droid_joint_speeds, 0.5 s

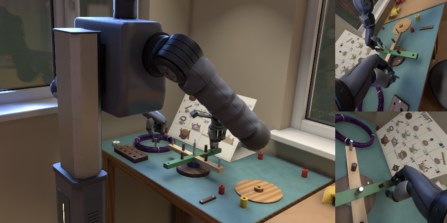R joints 42 23 -70 94 35 -55 22, 500 18 83, -1 0 -100, 70 71 0, 10, tips 15 29 124, 16 64 125, 6 43 74, -10 40 66, -21 40 59. L joints -9 51 -37 142 20 -63 20, 294 139 126, 0 1 -100, -76 65 1, 0, tips 15 -38 124, 17 -56 125, 7 -45 63, -10 -43 55, -22 -42 51. Torso joints 777. Base. Camera -588 -953 658, 63 73 -28, 76 -64 4

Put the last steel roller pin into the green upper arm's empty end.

[0.00, 0.00, 0.00, 0.00, 0.00, 0.00, 0.00, 0.90, 0.000, 0.000, 0.000, 0.000, 0.000, 0.000, 0.000, 0.000, 0.000, 0.000, 0.000, 0.000, 0.000, 0.000, 0.000, 0.41, -0.55, -0.50, -0.11, 0.00, -0.40, -0.37, 1.00, 0.004, 0.000, 0.002, 0.000, 0.000, 0.000, 0.000, 0.000, 0.000, 0.000, 0.000, 0.000, 0.000, 0.000, 0.000, 0.000, 0.000, 0.000, 0.000]
